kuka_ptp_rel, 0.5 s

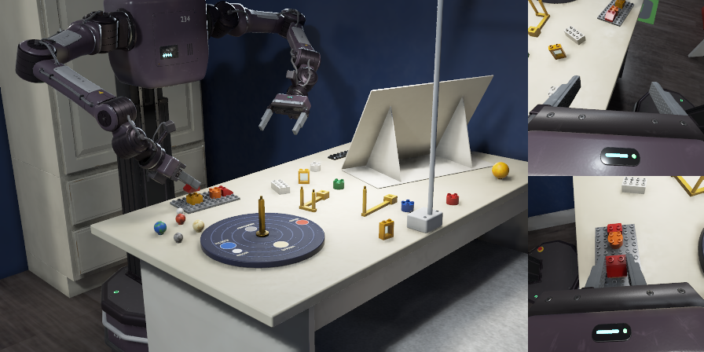R joints 76 65 -99 83 -43 41 -148, 513 -251 64, 8 76 -65, 99 -10 0, 30. L joints 26 84 -51 121 -31 21 -132, 407 166 112, 21 -79 -57, -97 -26 0, 110. Torso joints 678. Base. Camera 1842 -1195 604, -71 64 -31, 68 74 -3

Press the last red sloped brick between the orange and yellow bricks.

R: PTP_REL {A1 3.68, A2 -3.39, A3 -0.11, A4 5.68, A5 -5.07, A6 -13.04, A7 5.22}
R: GRIP(1.5)
L: PTP_REL {A1 0.02, A2 0.01, A3 0.01, A4 0.06, A5 -0.01, A6 -0.06, A7 0.04}
